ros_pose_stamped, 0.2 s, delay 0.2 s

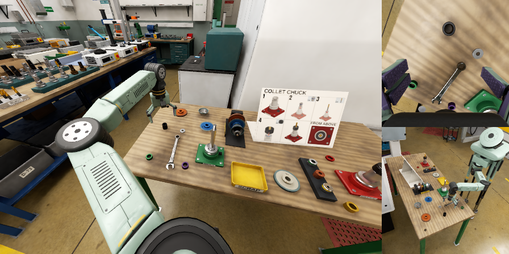R 815 75 130, 0 0 -100, 27 -96 0, 120. Base. Head -7 41. Camera 238 -10 556, 75 -9 -66, -12 -99 0
pose: {position: {x: 0.8153, y: 0.0747, z: 0.1301}, orientation: {x: -0.990, y: -0.138, z: 0.001, w: 0.000}}
gripper: {position: 0.1199}
base: {forward: 0.0000, left: 0.0000, turn_left: 0.000}
head: {pan: -0.118, tilt: 0.720}

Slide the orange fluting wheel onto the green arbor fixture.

pose: {position: {x: 0.8161, y: 0.0747, z: 0.1291}, orientation: {x: -0.990, y: -0.138, z: 0.002, w: 0.000}}
base: {forward: 0.1085, left: -0.0161, turn_left: -0.067}
